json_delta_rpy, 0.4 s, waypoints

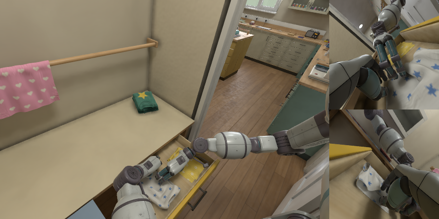R 455 19 728, 33 39 -86, 5 90 43, 19, tips 21 39 153, 30 78 155, 6 79 154. L 527 21 729, 22 -36 -91, 4 93 -36, 19, tips 21 -38 153, 30 -78 154, 5 -79 154. Base. Camera 226 414 1526, 46 -64 -61, -75 -65 12

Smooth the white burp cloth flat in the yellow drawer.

{"right": {"position": {"x": 0.4, "y": 0.4, "z": -2.5}, "rotation": {"roll": 0.1, "pitch": 0.1, "yaw": 0.1}, "grip": 0.21, "thumb": {"thumb_x": 2.1, "thumb_y": -6.2, "thumb_z": 1.0}, "index": {"index_x": 0.1, "index_y": 0.7, "index_z": 0.1}, "middle": {"middle_x": 0.1, "middle_y": 0.3, "middle_z": -0.2}}, "left": {"position": {"x": -1.4, "y": -16.2, "z": -1.7}, "rotation": {"roll": -0.2, "pitch": 0.1, "yaw": 0.0}, "grip": 0.18, "thumb": {"thumb_x": 2.0, "thumb_y": 2.6, "thumb_z": 0.7}, "index": {"index_x": 0.0, "index_y": 0.1, "index_z": 0.0}, "middle": {"middle_x": 0.0, "middle_y": -0.2, "middle_z": 0.2}}}
